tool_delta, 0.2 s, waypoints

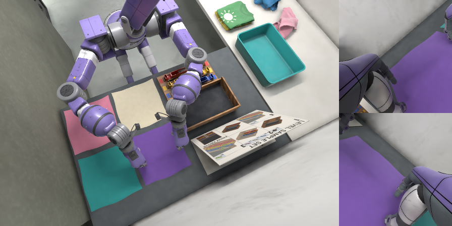R -108 906 64, 0 100 -1, 54 -1 -84, 28, tips 15 17 125, 15 76 126, 6 44 74, -10 40 66. L 70 872 143, 1 100 0, -28 0 96, 27, tips 15 -18 124, 15 -76 125, 7 -44 75, -10 -40 66. Base. Camera 933, 4 95 32, 100 -4 0

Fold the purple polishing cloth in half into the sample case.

R500500502500500500501t500500500m500499500 L501497530501500500501t500500500i500500500m500500500r500500501 B500500500
